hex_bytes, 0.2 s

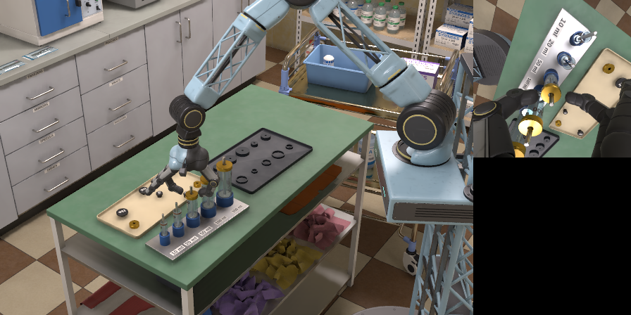R -142 1166 1646, 0 100 0, -98 0 19, 46, tips 0 -36 158, 30 124 158, 0 33 160, -30 122 160. Camera 1300, 0 53 85, 100 0 0

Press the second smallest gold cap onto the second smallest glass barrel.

80B8436808008007C7BCC80081D80280080C7F18007BE80180080F7F0
